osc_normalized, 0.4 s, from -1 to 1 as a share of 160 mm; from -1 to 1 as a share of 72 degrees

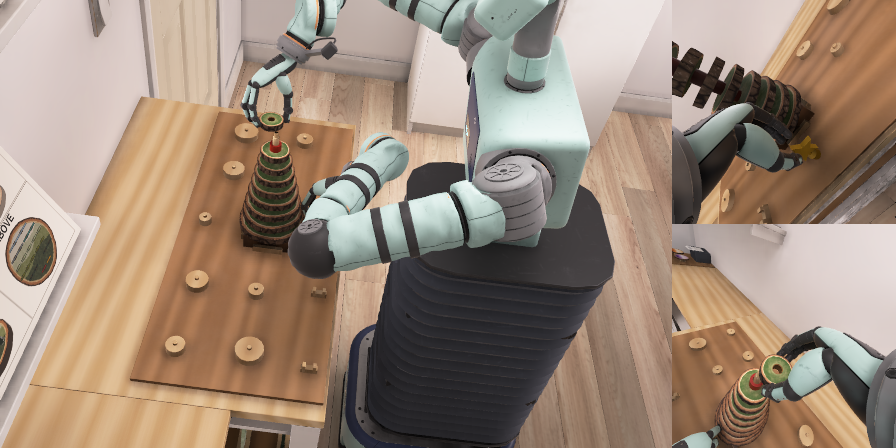R 468 13 293, -15 37 -92, 92 39 0, 41, tips 13 11 105, 20 65 106, 6 64 106. L 350 28 76, 1 11 -99, -100 7 0, 25, tips 13 -21 105, 18 -58 106, 3 -59 105. Base. Camera 347 1019 1083, -2 -69 -72, -99 -8 10

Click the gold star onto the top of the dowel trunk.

[-0.069, 0.077, -0.019, -0.019, 0.001, 0.000, 0.07, 0.000, 0.000, 0.000, 0.000, 0.000, 0.000, 0.000, 0.000, 0.000, -0.003, 0.004, -0.137, 0.000, 0.000, 0.000, 0.78, 0.001, -0.031, 0.000, 0.000, 0.040, 0.000, 0.000, 0.036, 0.000, 0.000, 0.000, 0.000]
